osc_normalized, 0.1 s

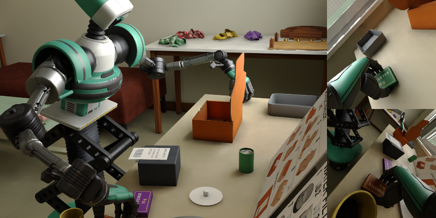R 456 -533 756, 0 5 -100, 6 100 5, 45, tips 16 14 124, 21 74 125, 4 74 125, -13 74 121, -28 69 109. L 535 464 756, 4 -3 -100, -95 29 -5, 49, tips 16 -11 124, 21 -75 125, 4 -75 125, -13 -75 122, -27 -89 109. Base. Camera 898 -1151 1311, -40 85 -34, 91 41 -6

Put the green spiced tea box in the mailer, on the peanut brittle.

[0.001, 0.000, 0.063, 0.000, 0.000, 0.000, 0.37, 0.000, 0.000, 0.000, 0.000, 0.000, 0.000, 0.000, 0.000, 0.000, 0.000, 0.000, 0.000, 0.000, 0.000, 0.000, -0.002, -0.001, 0.062, 0.000, 0.000, 0.000, 0.28, 0.000, 0.000, 0.000, 0.000, 0.000, 0.000, 0.000, 0.000, 0.000, 0.000, 0.000, 0.000, 0.000, 0.007, 0.004, 0.000, 0.000, 0.000]
